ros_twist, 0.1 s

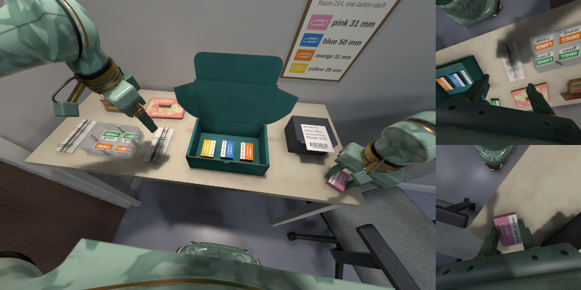R 407 -332 16, 0 0 -100, 59 80 1, 41. L 451 246 149, 13 -8 -99, 50 86 0, 80. Base. Camera 204 9 434, 56 7 -83, 12 -99 0

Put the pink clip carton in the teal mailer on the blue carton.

right_twist: {linear: {x: 0.001, y: 0.004, z: 0.220}, angular: {x: 0.00, y: 0.00, z: 0.00}}
right_gripper: {position: 0.039}
left_twist: {linear: {x: 0.000, y: 0.000, z: 0.000}, angular: {x: 0.00, y: 0.00, z: 0.00}}
left_gripper: {position: 0.080}
cmd_vel: {linear: {x: 0.000, y: 0.000}, angular: {z: 0.00}}
